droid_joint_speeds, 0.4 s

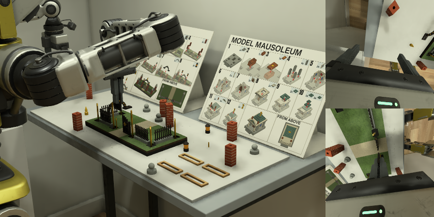R joints 106 19 -99 107 -76 82 -5, 368 -16 128, 0 0 -100, -100 -1 0, 3. L joints 115 78 -105 109 98 -97 31, 380 380 151, 0 0 -100, 0 -100 0, 110. Torso joints 399. Base. Camera -445 -1271 618, 58 74 -33, 78 -63 -3

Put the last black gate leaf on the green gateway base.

[-0.03, -0.02, -0.06, -0.01, -0.04, -0.04, 0.02, 1.00, 0.00, 0.00, 0.00, 0.00, 0.00, -0.01, 0.00, 0.00, -0.002, 0.000, 0.000, 0.000]
